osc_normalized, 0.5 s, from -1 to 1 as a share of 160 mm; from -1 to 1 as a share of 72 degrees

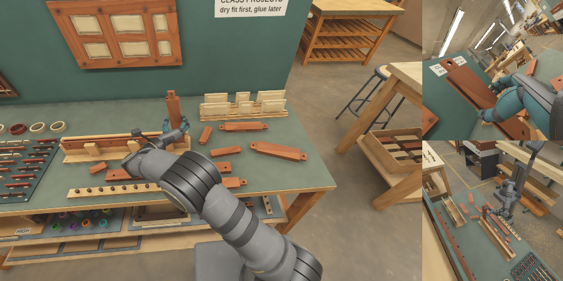R 553 234 1024, 100 -7 1, -7 -100 1, 39, tips 14 13 105, 21 65 105, 6 65 105. Base. Head -5 48. Camera 18 153 1494, 67 -6 -74, -9 -100 0

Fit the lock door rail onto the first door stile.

[-0.162, -0.052, -0.010, 0.066, -0.033, -0.021, -0.32, -0.008, -0.057, 0.001, -0.006, 0.057, 0.001, 0.000, 0.063, 0.002, 0.000, 0.000, 0.000, 0.000, 0.000]
